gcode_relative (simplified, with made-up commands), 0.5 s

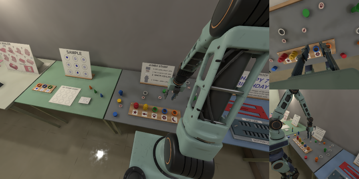R 415 -39 143, 0 0 -100, 1 -100 0, 44. Base. Camera -9 149 772, 57 11 -81, 19 -98 0

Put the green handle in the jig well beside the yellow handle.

G91 G1 X44.9 Y-109.7 Z-8.9
